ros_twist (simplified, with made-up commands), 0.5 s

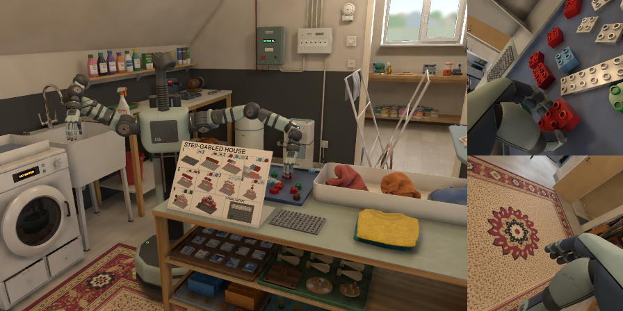R 435 -355 291, 0 0 -100, 100 0 0, 81, tips 13 -10 103, 18 89 104, 3 90 105, -11 90 102. L 436 610 40, -1 1 -100, -89 45 1, 26, tips 14 -19 104, 20 -58 105, 5 -58 105, -8 -36 47. Base. Camera 2085 174 701, -94 10 -31, 11 99 -2

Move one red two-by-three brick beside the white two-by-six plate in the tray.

right_twist: {linear: {x: 0.000, y: 0.000, z: 0.000}, angular: {x: 0.00, y: 0.00, z: 0.00}}
right_gripper: {position: 0.081}
right_thumb: {thumb_x: 0.000, thumb_y: 0.000, thumb_z: 0.000}
right_index: {index_x: 0.000, index_y: 0.000, index_z: 0.000}
right_middle: {middle_x: 0.000, middle_y: 0.000, middle_z: 0.000}
right_ring: {ring_x: 0.000, ring_y: 0.000, ring_z: 0.000}
left_twist: {linear: {x: -0.001, y: -0.001, z: -0.025}, angular: {x: 0.00, y: 0.00, z: 0.00}}
left_gripper: {position: 0.012}
left_thumb: {thumb_x: 0.000, thumb_y: 0.000, thumb_z: 0.000}
left_index: {index_x: 0.000, index_y: 0.000, index_z: 0.000}
left_middle: {middle_x: 0.000, middle_y: 0.000, middle_z: 0.000}
left_ring: {ring_x: 0.000, ring_y: 0.000, ring_z: 0.000}
cmd_vel: {linear: {x: 0.000, y: 0.000}, angular: {z: 0.000}}
